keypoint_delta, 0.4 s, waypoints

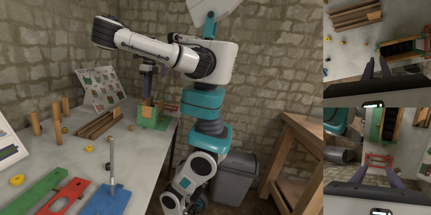R 68 173 1126, 0 100 -2, -97 1 23, 68. L -55 239 813, 0 100 1, 32 -1 95, 22. Base. Camera 430, 4 34 94, 99 -10 0

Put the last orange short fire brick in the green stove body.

R429528448496501491496500491 L479471461510501493489501504 B500500500
